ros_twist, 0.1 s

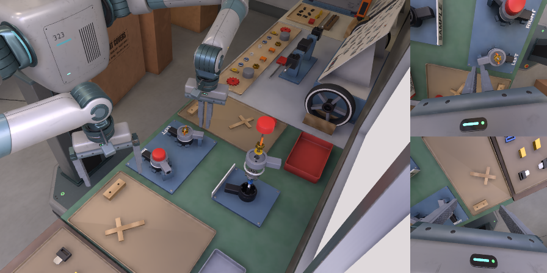R 488 -239 948, 0 0 -100, -60 -80 0, 128. L 555 111 900, 0 0 -100, -94 -33 0, 12. Base. Camera 941 -518 1642, -35 58 -74, 83 55 4

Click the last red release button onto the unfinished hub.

right_twist: {linear: {x: 0.000, y: 0.000, z: 0.000}, angular: {x: 0.00, y: 0.00, z: 0.00}}
right_gripper: {position: 0.128}
left_twist: {linear: {x: 0.161, y: 0.234, z: 0.004}, angular: {x: -0.02, y: 0.02, z: -0.39}}
left_gripper: {position: 0.012}
cmd_vel: {linear: {x: 0.000, y: 0.000}, angular: {z: 0.00}}
